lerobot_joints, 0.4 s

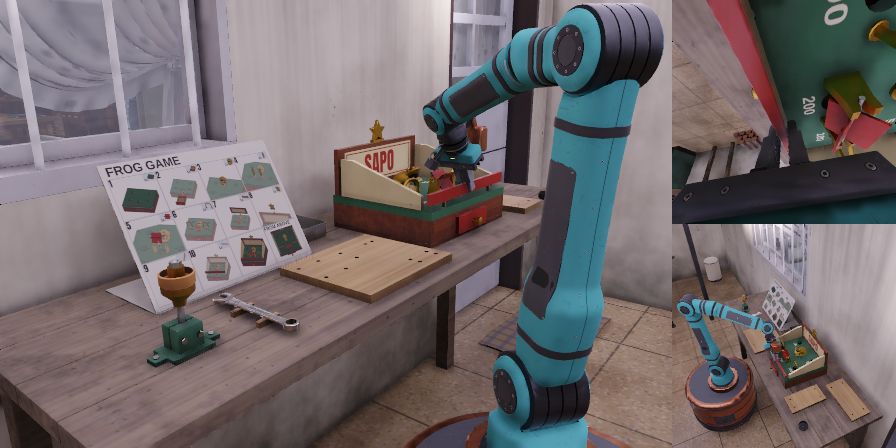R joints -21 -13 121 -30 57 70, 569 94 905, 41 -29 -86, 58 82 0, 11. Base. Camera -898 235 1224, 95 13 -28, 13 -99 -3
{"j1.pos": -20.9, "j2.pos": -13.0, "j3.pos": 121.4, "j4.pos": -29.9, "j5.pos": 57.5, "j6.pos": 69.5, "grip.pos": 10, "forward.pos": 0.0, "left.pos": 0.0, "turn_left.pos": 0.0}

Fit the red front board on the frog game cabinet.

{"j1.pos": -21.0, "j2.pos": -12.7, "j3.pos": 122.7, "j4.pos": -30.4, "j5.pos": 56.1, "j6.pos": 70.6, "grip.pos": 0, "forward.pos": -0.1, "left.pos": 0.1, "turn_left.pos": 0.0}
